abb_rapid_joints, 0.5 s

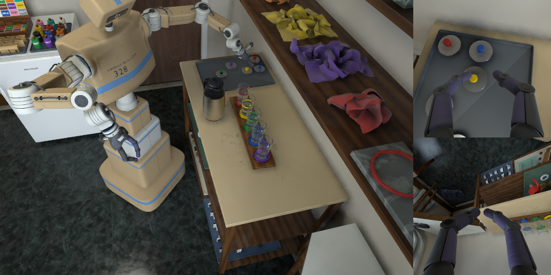R joints 138 59 -125 104 -66 13 27, 465 -381 273, 41 14 -90, -33 94 0, 5, tips 0 -11 146, 0 10 147. L joints 84 63 -99 69 -58 -31 -118, 466 659 85, 30 52 -80, 86 -50 0, 40, tips 0 29 146, 0 -28 147. Torso joints 503. Base. Camera 1044 -805 1205, -33 54 -77, 84 54 2
T_ROB_R: MoveAbsJ [138.0,58.5,-125.2,104.1,-66.0,13.1,26.6], vmax, fine, tool0;
T_ROB_R: g_MoveTo 5.3;
T_ROB_R: Set_thumb [0.0,-11.5,146.0];
T_ROB_R: Set_index [0.0,10.4,146.9];
T_ROB_L: MoveAbsJ [84.4,63.3,-98.9,69.2,-58.4,-30.9,-118.1], vmax, fine, tool0;
T_ROB_L: g_MoveTo 40.1;
T_ROB_L: Set_thumb [0.0,28.6,146.1];
T_ROB_L: Set_index [0.0,-28.1,146.6];
Set_torso [502.9];
Set_base [0.0,0.0,0.0];

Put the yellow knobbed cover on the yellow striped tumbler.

T_ROB_R: MoveAbsJ [138.1,58.5,-125.2,104.3,-66.0,13.1,26.8], vmax, fine, tool0;
T_ROB_R: g_MoveTo 4.7;
T_ROB_L: MoveAbsJ [83.9,66.1,-99.1,72.2,-58.0,-32.0,-117.5], vmax, fine, tool0;
T_ROB_L: Set_thumb [0.0,28.4,146.1];
T_ROB_L: Set_index [0.0,-28.4,146.7];
Set_base [0.1,-0.2,0.0];
